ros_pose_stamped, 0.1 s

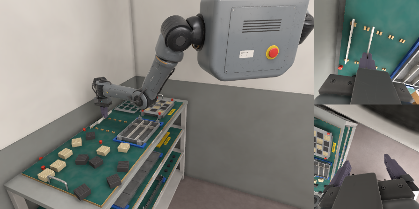R 560 -173 399, 0 0 -100, 0 -100 0, 94. L 449 584 76, 0 0 -100, -46 -89 0, 2. Base. Camera -725 455 656, 90 -15 -41, -18 -98 -3
right_pose: {position: {x: 0.5599, y: -0.1727, z: 0.3992}, orientation: {x: -1.000, y: 0.000, z: 0.000, w: 0.000}}
right_gripper: {position: 0.0940}
left_pose: {position: {x: 0.4493, y: 0.5839, z: 0.0758}, orientation: {x: -0.972, y: 0.235, z: 0.000, w: 0.000}}
left_gripper: {position: 0.0022}
base: {forward: 0.0000, left: 0.0000, turn_left: 0.000}

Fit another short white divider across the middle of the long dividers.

right_pose: {position: {x: 0.5598, y: -0.1730, z: 0.3991}, orientation: {x: -1.000, y: 0.000, z: 0.000, w: 0.000}}
left_pose: {position: {x: 0.4348, y: 0.5620, z: 0.0768}, orientation: {x: -0.988, y: 0.158, z: 0.000, w: 0.000}}
left_gripper: {position: 0.0002}
base: {forward: 0.0000, left: 0.0000, turn_left: 0.001}
